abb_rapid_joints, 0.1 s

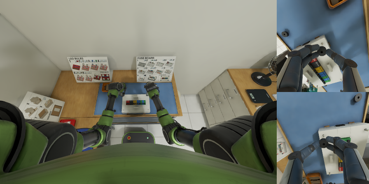R joints -18 4 84 -16 -51 -153, 540 -96 141, 0 1 -100, -100 4 0, 16, tips 0 -17 145, 12 16 146, -12 16 146. L joints -6 2 86 19 -53 149, 536 148 141, 0 0 -100, 86 -50 0, 16, tips 0 16 145, 12 -17 145, -12 -17 146. Torso joints 841. Base. Head 0 63. Camera 97 0 1027, 45 0 -89, 0 -100 0
T_ROB_R: MoveAbsJ [-18.0,4.2,84.3,-16.2,-51.0,-153.5], vmax, fine, tool0;
T_ROB_R: g_MoveTo 15.7;
T_ROB_R: Set_thumb [0.0,-16.6,144.6];
T_ROB_R: Set_index [11.5,16.1,145.8];
T_ROB_R: Set_middle [-11.5,16.2,146.1];
T_ROB_L: MoveAbsJ [-5.6,2.3,86.4,19.3,-53.0,148.7], vmax, fine, tool0;
T_ROB_L: g_MoveTo 15.6;
T_ROB_L: Set_thumb [0.0,16.0,144.9];
T_ROB_L: Set_index [11.5,-16.8,145.3];
T_ROB_L: Set_middle [-11.5,-16.6,146.2];
Set_torso [841.4];
Set_base [0.0,0.0,0.0];
Set_head [0.0,62.9];

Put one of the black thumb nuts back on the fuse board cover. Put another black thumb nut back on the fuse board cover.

T_ROB_R: MoveAbsJ [-18.1,4.6,80.9,-16.9,-48.2,-152.3], vmax, fine, tool0;
T_ROB_R: g_MoveTo 0.6;
T_ROB_R: Set_thumb [0.0,-8.4,141.6];
T_ROB_R: Set_index [11.5,9.0,143.6];
T_ROB_R: Set_middle [-11.5,8.2,143.2];
T_ROB_L: MoveAbsJ [-5.6,2.7,83.2,20.0,-50.4,147.5], vmax, fine, tool0;
T_ROB_L: g_MoveTo 0.2;
T_ROB_L: Set_thumb [0.0,6.0,141.4];
T_ROB_L: Set_index [11.5,-8.8,142.8];
T_ROB_L: Set_middle [-11.5,-7.1,142.6];
Set_head [0.1,62.9];
